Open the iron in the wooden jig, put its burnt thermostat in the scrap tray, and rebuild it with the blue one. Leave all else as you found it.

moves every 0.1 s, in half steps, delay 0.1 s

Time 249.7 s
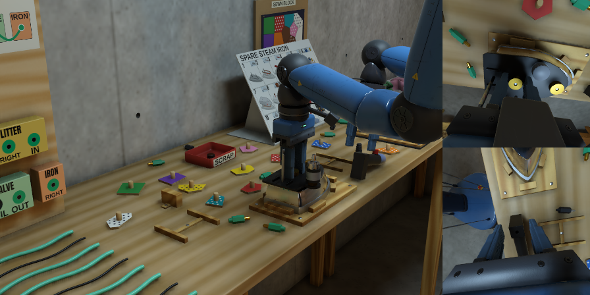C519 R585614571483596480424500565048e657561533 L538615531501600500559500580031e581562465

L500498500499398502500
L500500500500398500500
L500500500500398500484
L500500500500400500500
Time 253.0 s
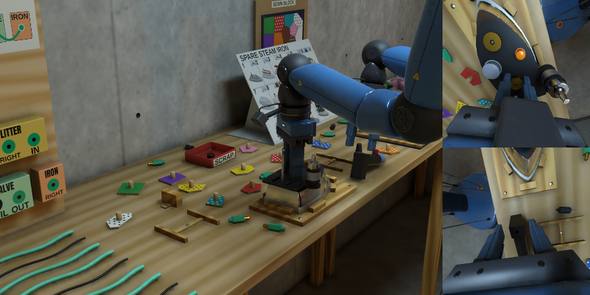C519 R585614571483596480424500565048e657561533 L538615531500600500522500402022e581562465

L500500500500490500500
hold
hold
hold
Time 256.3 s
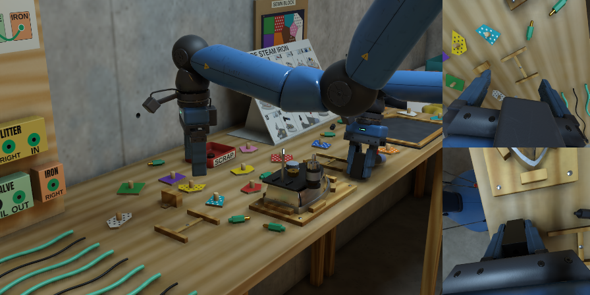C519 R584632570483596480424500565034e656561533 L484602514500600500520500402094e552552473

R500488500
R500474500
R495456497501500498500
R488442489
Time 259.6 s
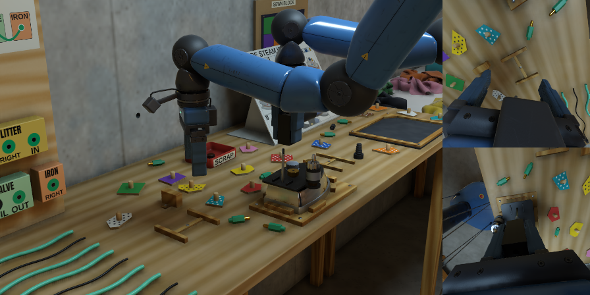C519 R533592525500600499422501563034e612541522 L484602514500600500520500402094e552552473

L498500474
L496500456
L493498439
R498498496503500499500 L494498431
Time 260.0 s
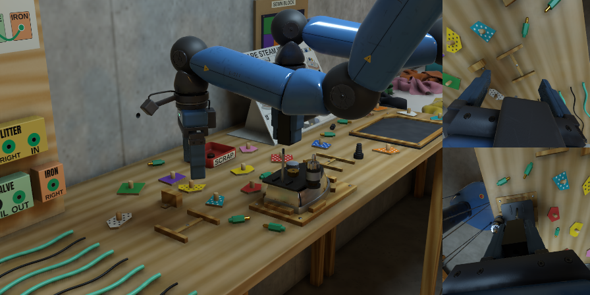C519 R533592525500600498422501563034e612541522 L483603509500600500520500402094e553553471

R494498491 L493500435
R492498490503502499500 L495500451
R493500493 L496500466
hold
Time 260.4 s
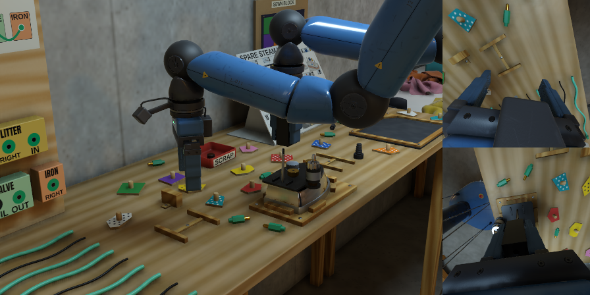C519 R532592523500600500422500563034e611540521 L482602496500600501520501402094e554555465

hold
L502498501
R500498500
hold
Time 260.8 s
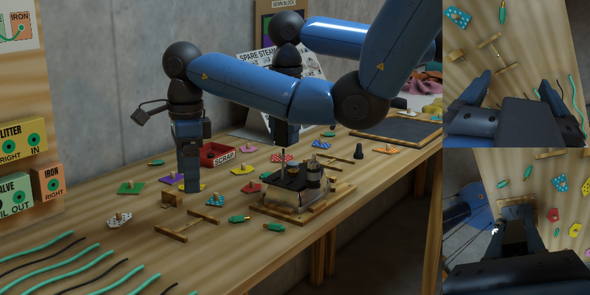C519 R531592523500600500423500563034e611539521 L481603494500600500520500402094e555556465

hold
R500500500
R499504502498500499500
R501508503
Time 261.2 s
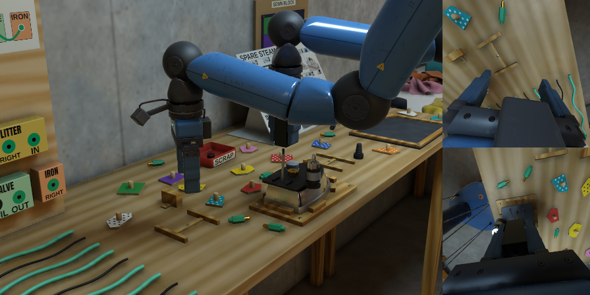C519 R531592523500600500423500563034e611539521 L481602494500600500520500402094e555556465

R502508501
R502510501
R500510500
R501508498
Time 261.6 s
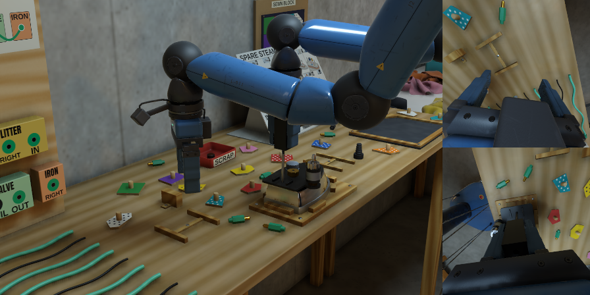C519 R531595523501600499423501563034e610539521 L481603494500600500520500402094e555556465

R501508498
R503510499
R500510500
R500510500
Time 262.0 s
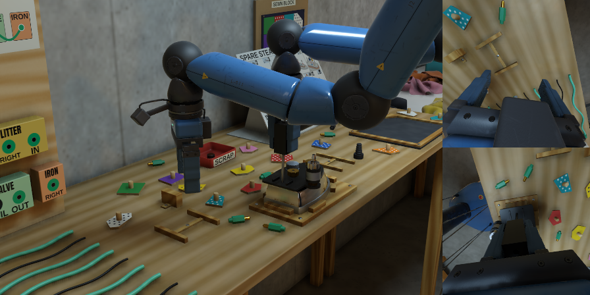C519 R531597523500600499423501563034e611539521 L481602494500600500520500402094e555556465

R501508498
R503508499
R501510498
R500510500
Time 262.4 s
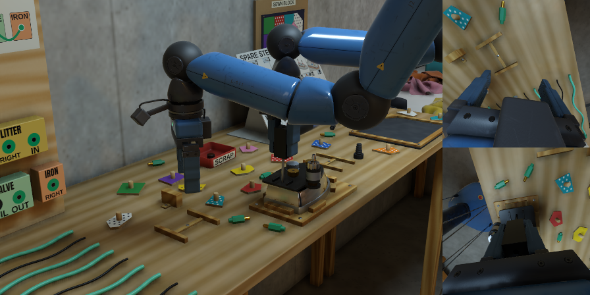C519 R531599523500600499423501563034e611539521 L481602494500600500520500402094e555556465

R500508500
R503508499
R503508499
R501510498
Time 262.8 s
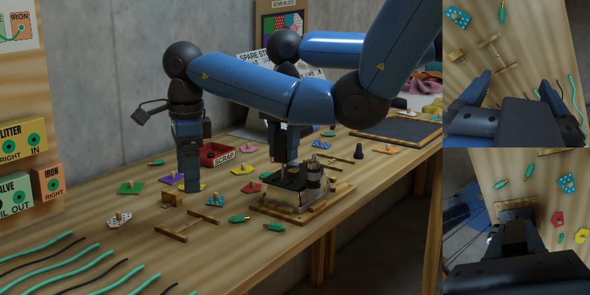C519 R531602523500600499423501563034e610539521 L481602494500600500520500402094e555556465

R501510498
R500508500
R500510500
R500510500
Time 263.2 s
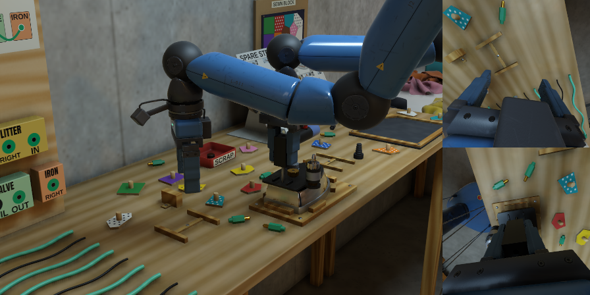C519 R531604523500600499423501563034e610539521 L481602494500600500520500402094e555556465

R503508499
R503508499
R501510498
R501510498
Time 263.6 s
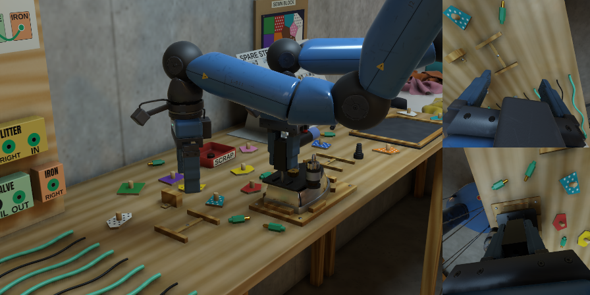C519 R531606523500600499423501563034e610539521 L481603494500600500520500402094e555556465

R501508498
R502508501
R502510501
R501510498
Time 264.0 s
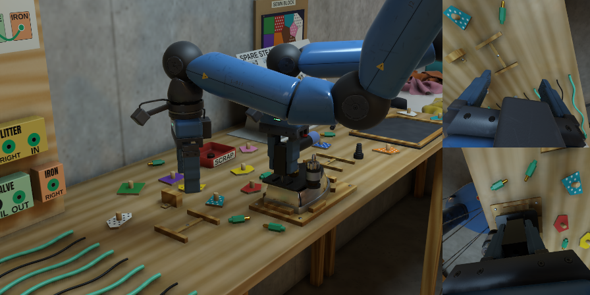C519 R531609523500600499423501563034e610538521 L481602494500600500520500402094e555556465

R501508498
R501508498
R503510499
R501508498
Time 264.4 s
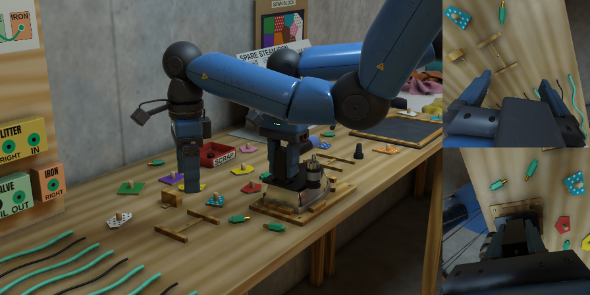C519 R531611523500600499423501563034e609538521 L481603494500600500520500402094e555556465

R501508498
R501510498
R502514501
R500498500
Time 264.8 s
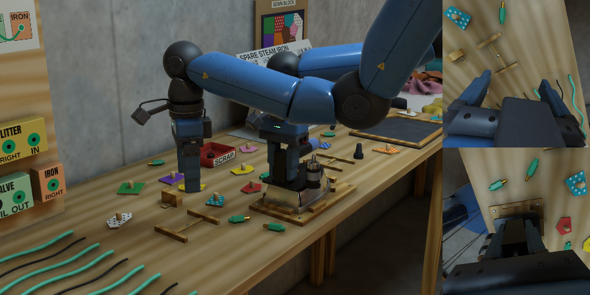C519 R531613523500600499423501563034e608537521 L482602494500600500520500402094e555556465

hold
hold
hold
hold
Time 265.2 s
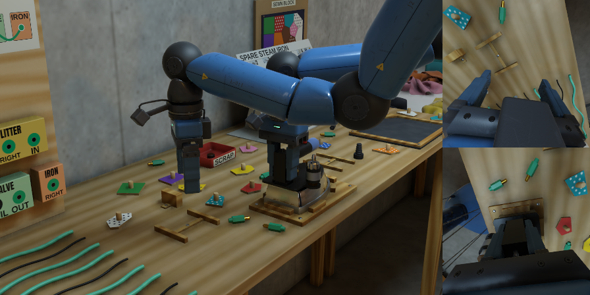C519 R531613523501600499423501563034e609537521 L481603494500600500520500402094e555556465

hold
R501498498
R500502500
R500506500
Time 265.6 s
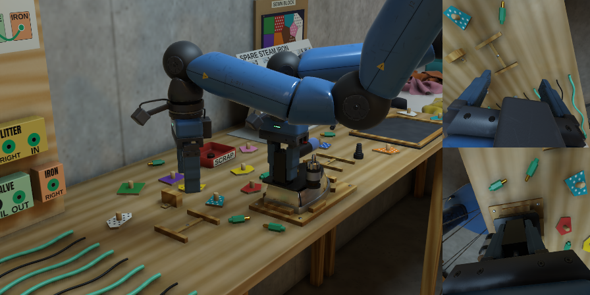C519 R531613523500600499423501563034e609537521 L481602494500600500520500402094e555556465

R497510501
R497514501
R498500499
R500500500
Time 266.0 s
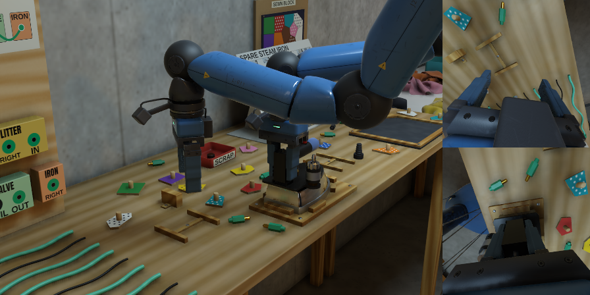C519 R531613523501600499423501563034e607536521 L482602494499600500520500402094e555556465

hold
hold
hold
hold
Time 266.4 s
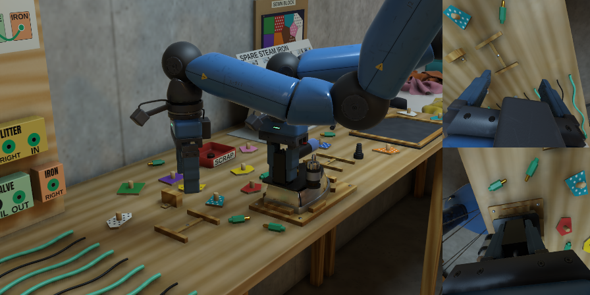C519 R531613524500600499423501563034e609537521 L481603494500600500520500402094e555556465

hold
R500502500
R500504500
R498506499
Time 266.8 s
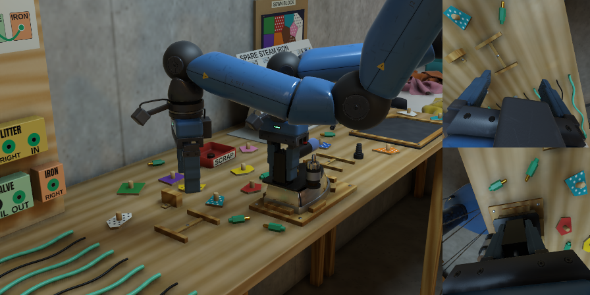C519 R531613523500600499423501563034e609537521 L481602494500600500520500402094e555556465

R498506499
hold
hold
hold
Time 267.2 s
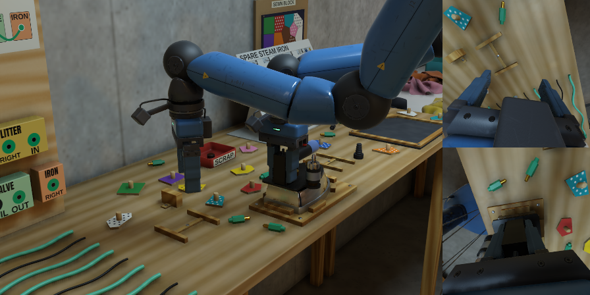C519 R531614524500600499423501563034e608536521 L482602494500600500520500402094e555556465

R498500499
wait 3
R498500499500500500510
hold
hold
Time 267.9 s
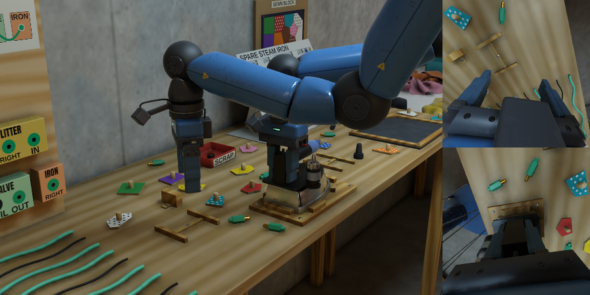C519 R531614524500600499423501563034e608537521 L482602494500600500520500402094e555556465

hold
hold
hold
R502498501
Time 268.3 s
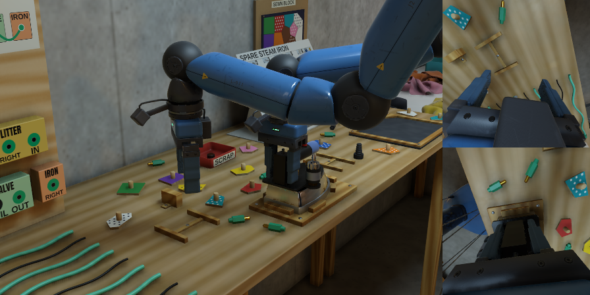C519 R530614523500600499423501563044e608536521 L481603494500600500520500402094e555556465

R502488501
R503474499
R501454498
R501438498
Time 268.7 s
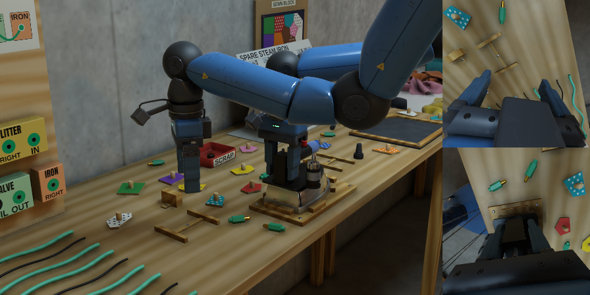C519 R530611523500600499423500563044e609537521 L481602494500600500520500402094e555556465

R502432501
R506440506500498500500
R518458517500492500500
R532476531501484498503
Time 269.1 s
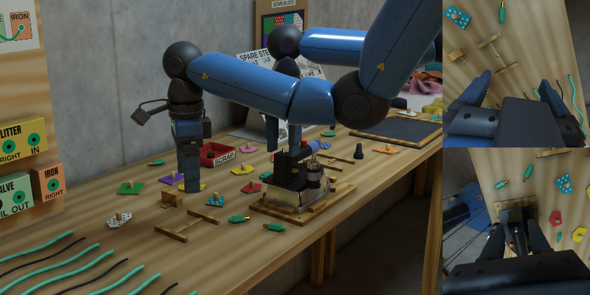C519 R531598524500600499422500563044e611539521 L481602494500600500520500402094e555556465

R550490551501474498500
R565500565500468500500
R574504572498464499500
R578504574501462498500
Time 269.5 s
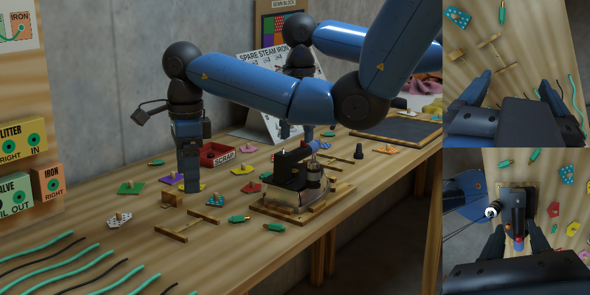C519 R541595534500600500412500548047e620547525 L481603494500600500520500402094e555556465

R577504576501460498500
R575506575500460500500
R572508575500462500500
R571512577501462498500
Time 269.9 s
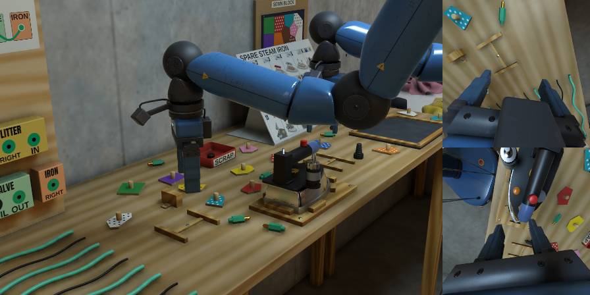C519 R558595551500600499402500520047e633554530 L481602494500600500520500402094e555556465

R565516582501462498500
R558524585500462500500
R550530587500462500500
R547534587501460498500
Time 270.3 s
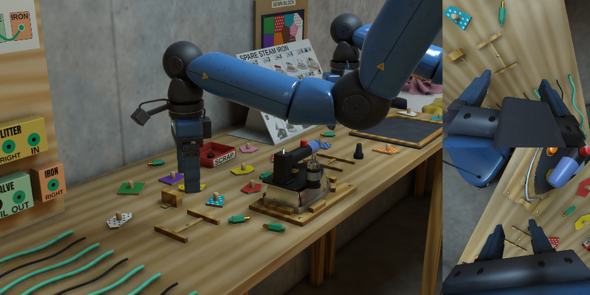C519 R572599568500600499400500491047e643557534 L481602494500600500520500402094e555556465

R545534591503460499500
R543536590503462499500
R546536589500462500500
R544534588500462500500
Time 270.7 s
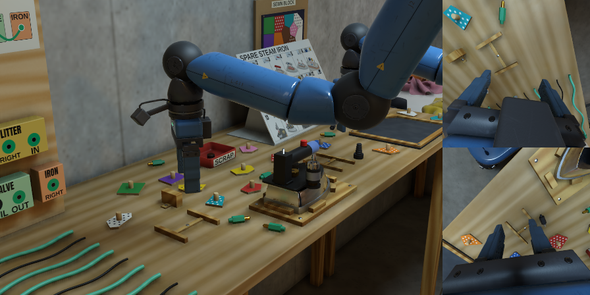C519 R583607588500600500407500462047e646557540 L481602494500600500520500402094e555556465

R540530580503464499500
R535526570503468499500
R526520551500478500500
R515510532500488500500
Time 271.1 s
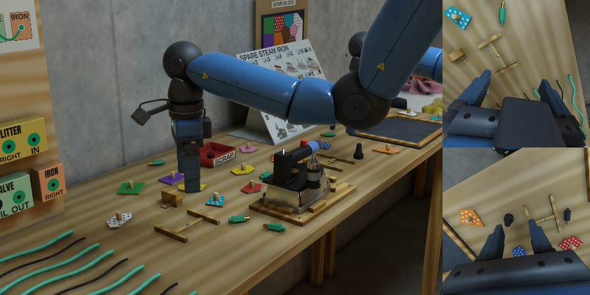C519 R592614606500600500421500439047e647555547 L481602494500600500520500402094e555556465

R507504512502494501500
hold
hold
hold
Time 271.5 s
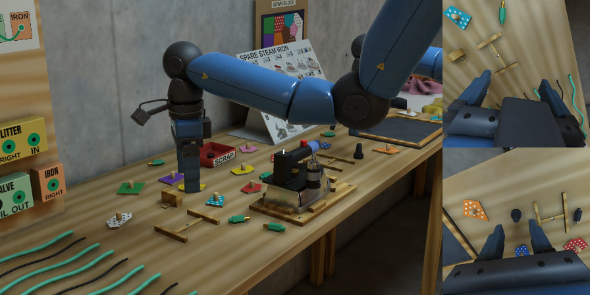C519 R594616610500600500425500434047e647554549 L481602494500600500520500402094e555556465

R500500500
R500500500500500500495
R500504500
R500510500
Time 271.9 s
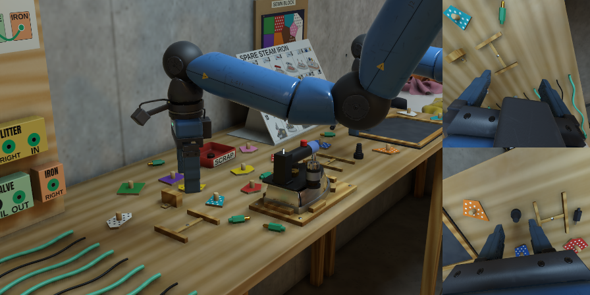C519 R594616610500600500425500434046e647555549 L481602494500600500520500402094e555556465

R503520499
R503530499
R501542498
R500550500
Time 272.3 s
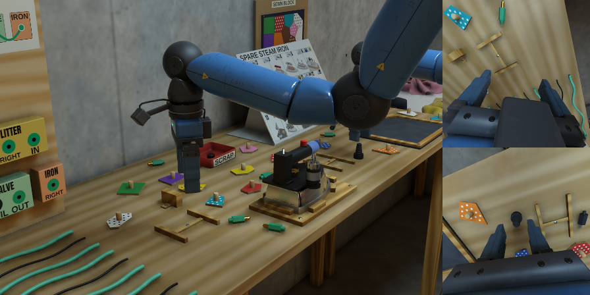C519 R594622610500600500425500434042e647554549 L481602494500600500520500402094e555556465

R500550500
R500544500
R500534500
R501522498
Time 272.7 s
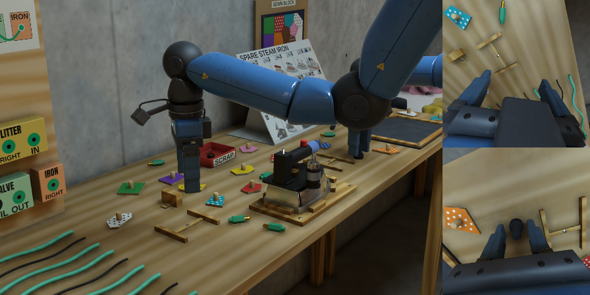C519 R594632610500600500425500434042e645553551 L481602494500600500520500402094e555556465

R500512500
R500504500
hold
R500498500500500500476
hold
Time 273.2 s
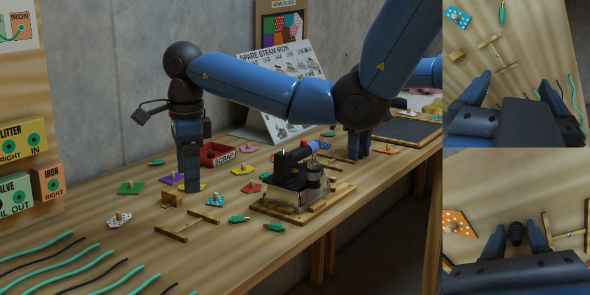C519 R594634610500600500425500434042e645553552 L481602494500600500520500402094e555556465

hold
hold
hold
hold
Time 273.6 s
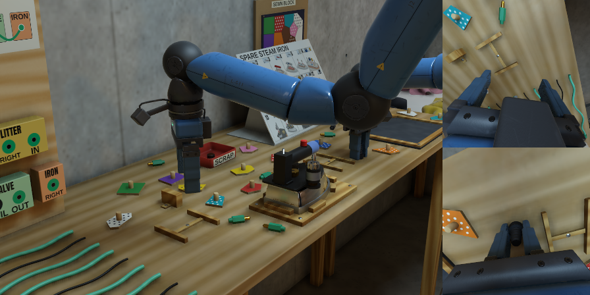C519 R594634610500600500425500434026e645553552 L481602494500600500520500402094e555556465

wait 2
R500490500500500500490
R501476498500498500500
R498460492500490500500
R491448482500480500500
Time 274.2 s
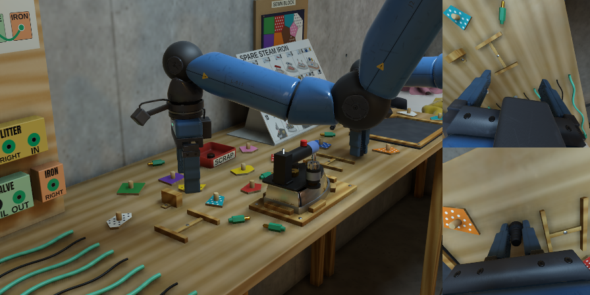C519 R594631610500600500426500433026e645553551 L481602494500600500520500402094e555556465

R481442463499458497500
R474440446499436497500
R467444432500420500500
R460446423499408502500
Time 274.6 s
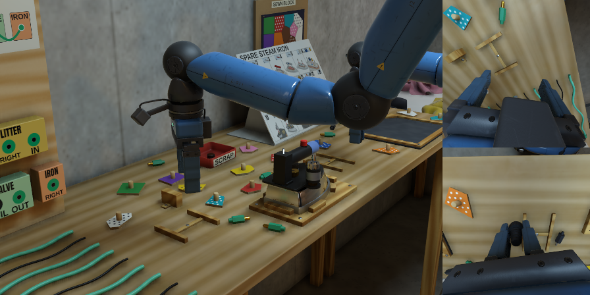C519 R589618600500600501456501410025e647556545 L481602494500600500520500402094e555556465

R459446417498402499500
R459446417498402499500
R458446419498402499500
R458446419498402499500
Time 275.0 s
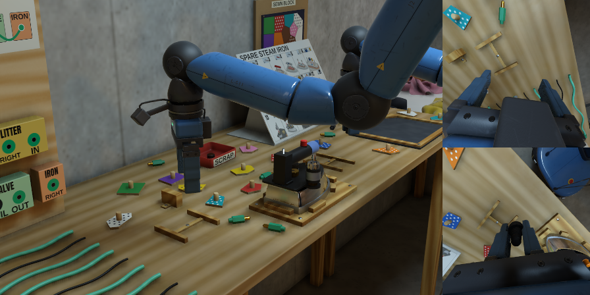C519 R580606583500600501528500404025e646558538 L481602494500600500520500402094e555556465

R457448420498402499500
R456450419497402501500
R450458420497404501500
R443468423500404500500
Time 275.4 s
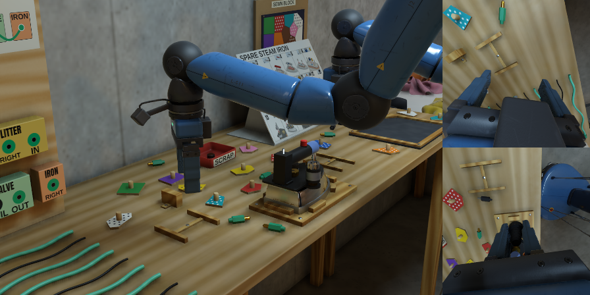C519 R571595565500600500586500449025e642557534 L481602494500600500520500402094e555556465

R435480425500402500500
R431488424498402499500
R425492425497402501500
R424492427499402502500
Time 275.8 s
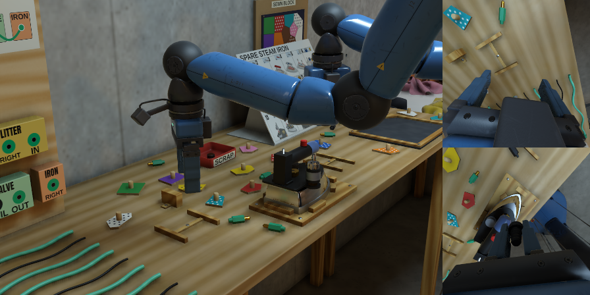C519 R556591548501600500598499521025e632553530 L481602494500600500520500402094e555556465

R427494426499402502500
R427494426499404502500
R432492432499412502500
R441492441499422502500
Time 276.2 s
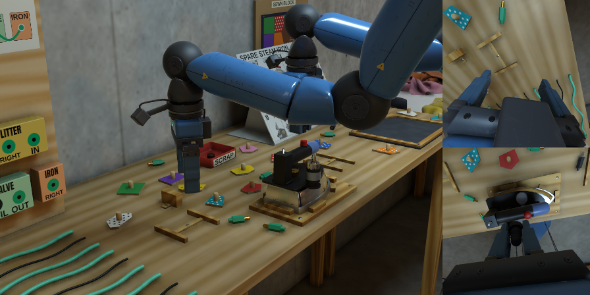C519 R539590532501600500559499581025e619546525 L481602494500600500520500402094e555556465

R457496456499442502500
R473496472499464502500
R489498488499484502500
R498498499500496500500
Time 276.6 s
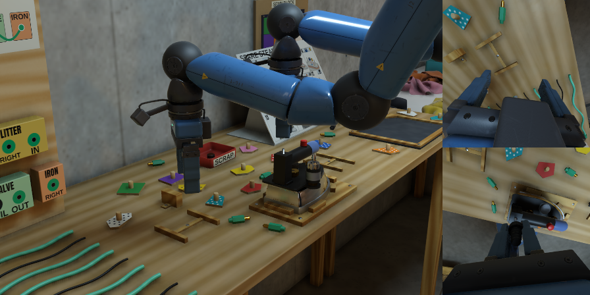C519 R531589523500600500524500597025e610539521 L481603494500600500520500402094e555556465

R502500501
hold
hold
R500502500
R502504501
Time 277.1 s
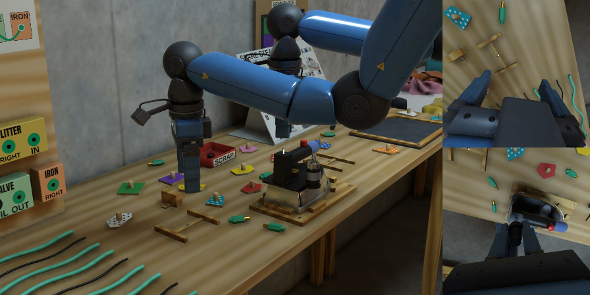C519 R531589524501600500524500597025e610538521 L481602494500600500520500402094e555556465

R502504501
R502506501
R502508501
R502508501
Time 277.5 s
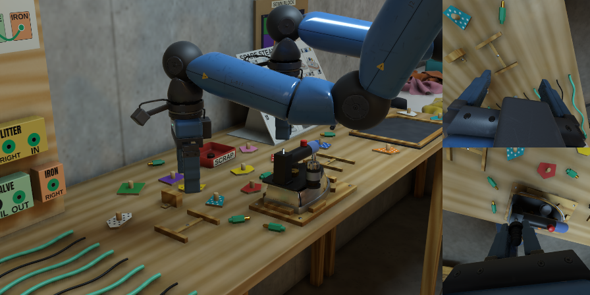C519 R531590524500600500524500597025e610538521 L481602494500600500520500402094e555556465

R500508500
R501510498
R501508498
R500508500
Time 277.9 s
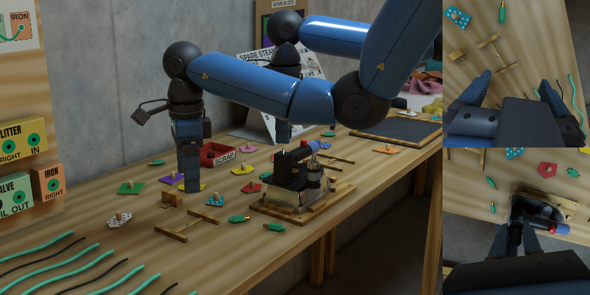C519 R531592524501600500524500597025e610539521 L481602494500600500520500402094e555556465

R500510500
R500510500
R500508500
R500508500
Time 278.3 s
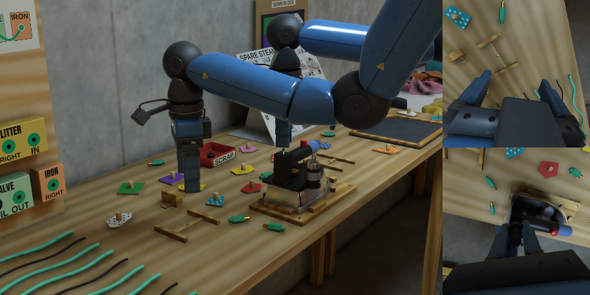C519 R531594524501600500524500597025e610539521 L481602494500600500520500402094e555556465

R501510498
R503510499
R502508501
R500508500
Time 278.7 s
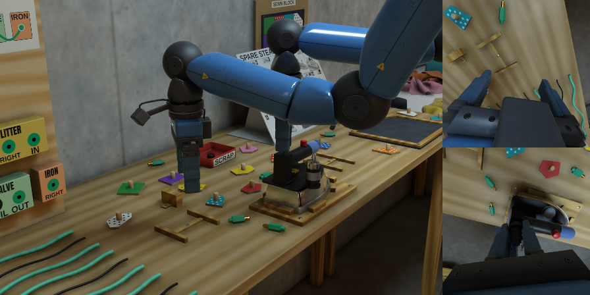C519 R531596524501600500524500597025e610539521 L481602494500600500520500402094e555556465

R500510500
R500508500
R502506501
hold
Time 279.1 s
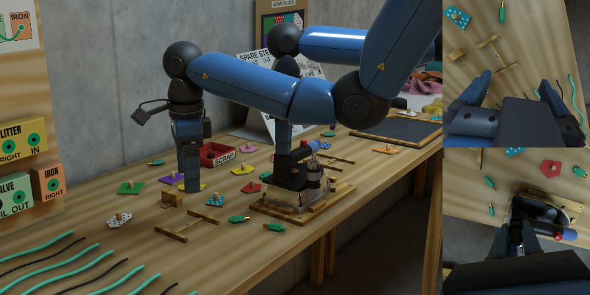C519 R531598524500600500524500597025e610539521 L481602494500600500520500402094e555556465

R502506501500500500500
hold
R500500500
hold
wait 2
